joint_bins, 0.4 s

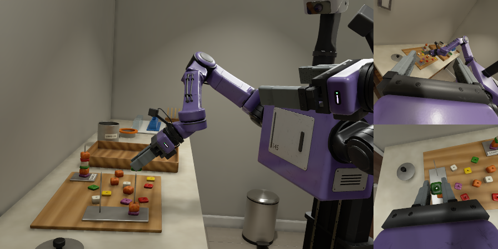R joints 126 28 53 118 37 80 86, 558 -108 178, 73 -14 -67, -19 -98 0, 30. L joints 152 104 64 104 131 91 -57, 401 359 459, 34 -94 -9, -88 -35 33, 94. Torso joints 759. Base. Camera 711 815 481, -30 -94 -19, -95 29 8

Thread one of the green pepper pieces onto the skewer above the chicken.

123 126 125 127 122 127 133 71 128 128 128 128 128 128 128 255 128 128 128 128
